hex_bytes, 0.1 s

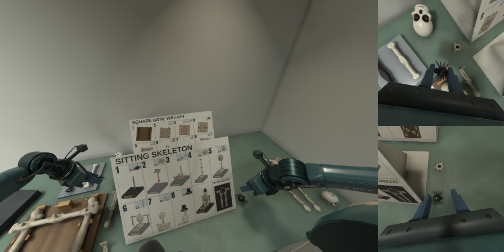R 242 488 302, -21 90 37, 85 -2 52, 48. L -396 484 327, 24 90 35, 83 1 -56, 30. Base. Camera 570, 0 55 84, 100 0 0

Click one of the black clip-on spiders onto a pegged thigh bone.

8008008008008008008F77978077C18657FF72EFFE800800800
